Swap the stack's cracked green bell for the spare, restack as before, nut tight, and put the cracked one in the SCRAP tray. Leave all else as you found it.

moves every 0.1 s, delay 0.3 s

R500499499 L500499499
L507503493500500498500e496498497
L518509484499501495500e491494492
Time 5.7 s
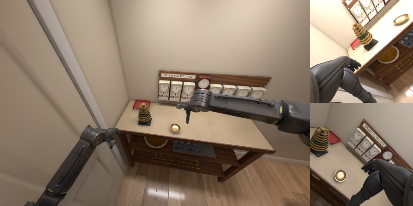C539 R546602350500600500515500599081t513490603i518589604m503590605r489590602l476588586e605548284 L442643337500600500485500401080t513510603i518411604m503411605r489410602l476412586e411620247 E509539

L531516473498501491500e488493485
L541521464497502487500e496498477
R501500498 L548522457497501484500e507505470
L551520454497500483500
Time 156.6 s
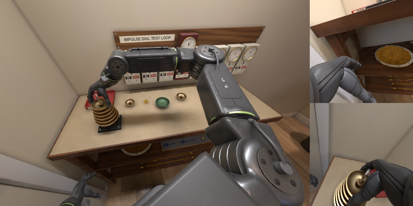C544 R444577328491595470404500527066t512497605i520576606m505575606r492536547l482535543e546537338 L434651269535590525560499420080t513510603i518411604m503411605r489410602l476412586e450620167 E467544

R500497499t500498500i500502500m500502500
R500484499t500495499i500507500m500507500r500499501l500500501
R500468499m500510500l500500502
R500454499t500498499i500505499r500500504l500499502
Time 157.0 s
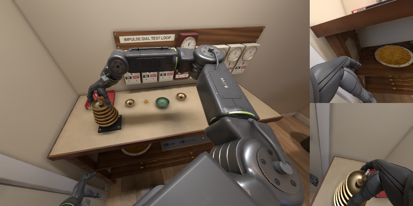C544 R444577328492595470404500527070t512495605i520578606m505577606r492536547l482535543e545537338 L434651269535590525560499420080t513510603i518411604m503411605r489410602l476412586e450620167 E467544

R501446499t500501500r500499503l501498505e497478494
R506444501500502500500i500502499r500499506l500499503e500476493
R514447505500503499500e507478493
R530463514501506499500i500504499r500499504l500500501e524487494
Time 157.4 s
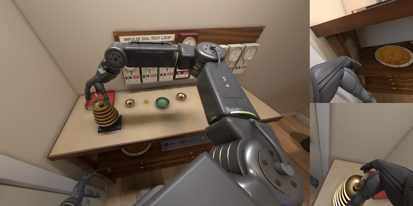C544 R444569328492595470404500527081t512491604i520585606m505586606r492535548l481535544e545535338 L434651269535590525560499420080t513510603i518411604m503411605r489410602l476412586e450620167 E467544

R546482522501509499500l501499503e540497495
R556501528502511499500e552507495
R561514529502512499500l500500501e555515494
R560524529502512498500e556518491
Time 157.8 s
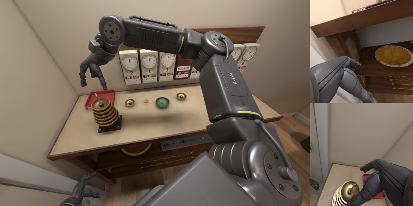C544 R448553330491595471404500530081t512492604i520584606m505587606r492534554l481534548e547528336 L434651270535590525560499420080t513510603i518411604m503411605r489410602l476412586e450620167 E467544

R559530528502512498500
R558532527502512498500
R558533527502512498500
R558533527502512498500
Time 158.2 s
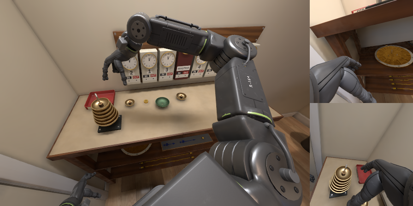C544 R465555340488596474409500542081t512492604i520587605m505587606r492533555l482533550e564531334 L434651269535590525560499420080t513510603i518411604m503411605r489410602l476412586e450620167 E467544

R558533528502513498500
R558533527501513498500
R557532527502512498500
R557533527502512497500
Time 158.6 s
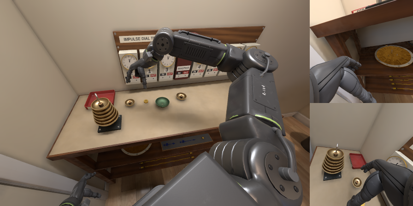C544 R484566349486597478415500553081t512492604i520587605m505587606r492533555l482533550e581539329 L434651270535590525560499420080t513510603i518411604m503411605r489410602l476412586e450620167 E467544

R557533527502512497500
R558533527502512497500
R558533527502512498500
R558533527502513498500
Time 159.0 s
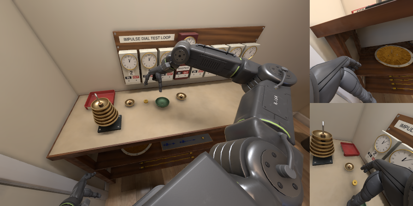C544 R502576358485597481424501565081t512492604i520587605m505587606r492533555l482533550e594547321 L434651270535590525560499420080t513510603i518411604m503411605r489410602l476412586e450620167 E467544

R558533527502513498500
R558532527502513498500
R557532527502512498500
R552529524502511498500
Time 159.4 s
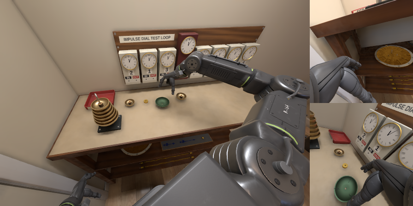C544 R520587368485598485433501574081t512492604i520587605m505587606r492533555l482533550e602552313 L434651270535590525560499420080t513510603i518411604m503411605r489410602l476412586e450620167 E467544

R544525520502510498500
R530517513
R516508507
hold
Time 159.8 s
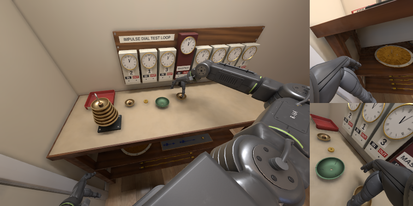C544 R538598377485598489444501583081t512492604i520587605m505587606r492533555l482533550e607554307 L434651270535590525560499420080t513510603i518411604m503411605r489410602l476412586e449620167 E467544

hold
hold
hold
hold
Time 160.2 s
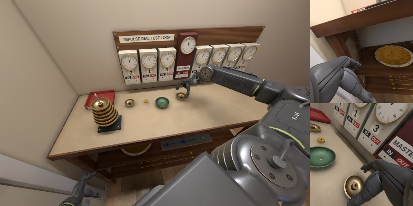C544 R546602381485598491449500586081t512492604i520587605m505587606r492533555l482533550e608555305 L434651270535590525560499420080t513510603i518411604m503411605r489410602l476412586e449620167 E467544

hold
R498499499
R498498498
R498498498
hold
R499499499
hold
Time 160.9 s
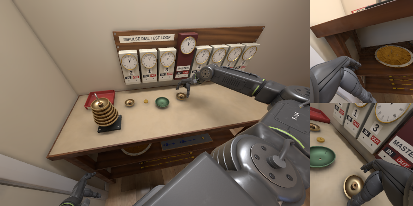C544 R546602381485598491449500586081t512492604i520587605m505587606r492533555l482533550e608555305 L434651270535590525560499420080t513510603i518411604m503411605r489410602l476412586e450620167 E467544

hold
R500507500
R500516500
R500522500
R500522500
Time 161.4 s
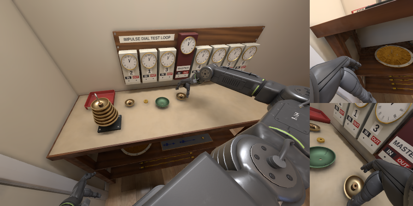C544 R545602381485598491449500586081t512492604i520587605m505587606r492533555l482533550e608554305 L434651270535590525560499420080t513510603i518411604m503411605r489410602l476412586e450620167 E467544

R500515499
hold
hold
hold
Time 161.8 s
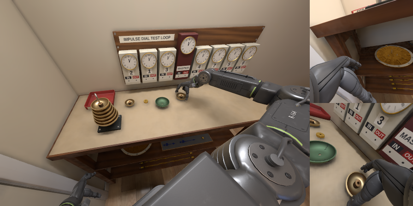C544 R546609381485598491449500586081t512492604i520587605m505587606r492533555l482533550e608555306 L434651270535590525560499420080t513510603i518411604m503411605r489410602l476412586e450620167 E467544

hold
Rt500506501i500498501m500498500
Rt500508501i500496501m500496500
R499499499i500496500
Rt500505500i500497500m500496500
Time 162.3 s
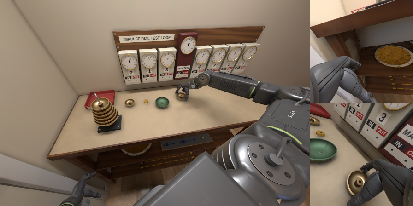C544 R546610381485598491449500586081t512492604i520587605m505587606r492533555l482533550e607555306 L434651270535590525560499420080t513510603i518411604m503411605r489410602l476412586e450620167 E467544

Rt500504500i500497500m500496500
Rt500499500i500496500m500496500
Rm500496500
Ri500497500m500496500
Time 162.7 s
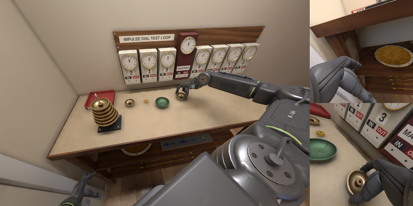C544 R546610381485598491449500586069t512500605i520582606m505582606r492533555l482533550e607555306 L434651270535590525560499420080t513510603i518411604m503411605r489410602l476412586e450620167 E467544

Ri500497500m500496500
Rm500496500
Ri500500499m500495500
Ri500503500m500495500
Ri500501500m500500499
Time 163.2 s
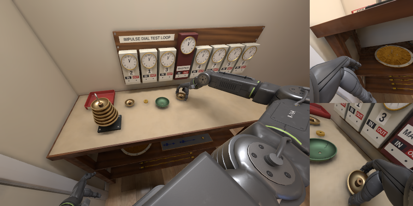C544 R546610381485598491449500586065t512499605i520577606m505576606r492533555l482533550e607555306 L434651270535590525560499420080t513510603i518411604m503411605r489410602l476412586e450620167 E467544

Rt500507500i500496500m500498499
Rt501514501i500492500m500495499r500500498l501500498
Rt501517500i500491500m500492499
Rm500491499r500500497
Rt500516500i499491500m500489499l500500498
